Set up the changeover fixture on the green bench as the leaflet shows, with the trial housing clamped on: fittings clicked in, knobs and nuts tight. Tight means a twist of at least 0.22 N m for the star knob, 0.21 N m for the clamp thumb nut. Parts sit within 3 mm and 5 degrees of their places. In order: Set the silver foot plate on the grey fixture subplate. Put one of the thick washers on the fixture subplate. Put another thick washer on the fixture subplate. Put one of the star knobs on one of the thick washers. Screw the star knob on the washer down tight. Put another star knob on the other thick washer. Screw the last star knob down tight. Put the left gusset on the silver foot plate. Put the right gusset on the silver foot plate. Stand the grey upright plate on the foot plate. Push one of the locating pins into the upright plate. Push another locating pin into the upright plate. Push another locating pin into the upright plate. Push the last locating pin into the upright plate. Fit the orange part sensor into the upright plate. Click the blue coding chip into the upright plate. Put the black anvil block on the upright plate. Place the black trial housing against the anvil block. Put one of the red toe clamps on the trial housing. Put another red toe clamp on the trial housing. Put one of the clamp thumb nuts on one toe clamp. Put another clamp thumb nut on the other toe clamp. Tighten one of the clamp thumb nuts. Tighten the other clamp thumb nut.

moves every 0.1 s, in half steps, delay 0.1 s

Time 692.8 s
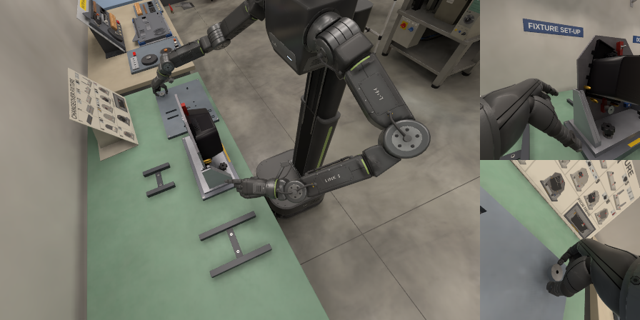C555 R368695510495598517404500472022t512515604i512562605m506537562r492534556l482533550e462631522 L483666344445562556583545532061t513511603i513411604m506463563r492466555l482467550e591616339

R504500501t500504500i500495500
Rt500504500i500494500
Rt500504500i500494500
Rt500502500i500496499
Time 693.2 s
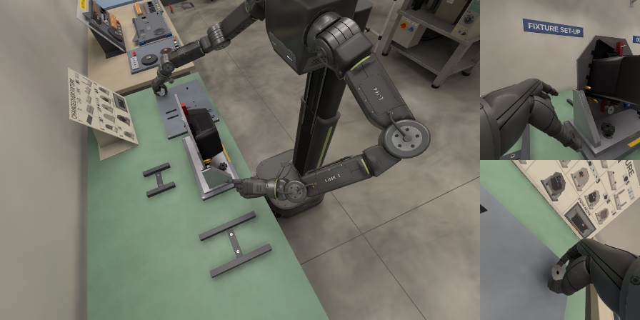C555 R368695510495598517404500472016t512518604i512558606m506537562r492534556l482533550e462631522 L483666344445562556583545532061t513511603i513411604m506463563r491466555l482467550e591616339

Rt501509498i502490497m500500499r500500498l500500499
R502492501t502516496i503484495m500500497l500500498
R502476501t502518495i503483494r500500497l501500498
R503454500t502519495i503482494m500500497l501500498
